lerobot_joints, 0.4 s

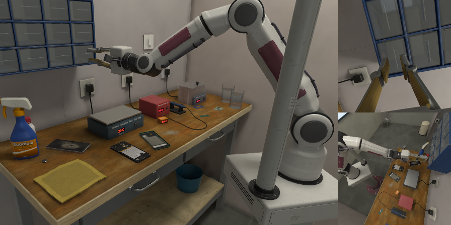R joints -63 33 95 26 -41 69, 450 678 1190, 69 73 0, 0 0 100, 26. Camera -583 601 1354, 90 -22 -37, -21 -98 5
{"j1.pos": -63.4, "j2.pos": 32.6, "j3.pos": 95.2, "j4.pos": 26.4, "j5.pos": -40.7, "j6.pos": 69.5, "grip.pos": 18}

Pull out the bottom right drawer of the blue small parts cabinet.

{"j1.pos": -62.1, "j2.pos": 35.6, "j3.pos": 89.3, "j4.pos": 26.0, "j5.pos": -37.7, "j6.pos": 68.9, "grip.pos": 18}
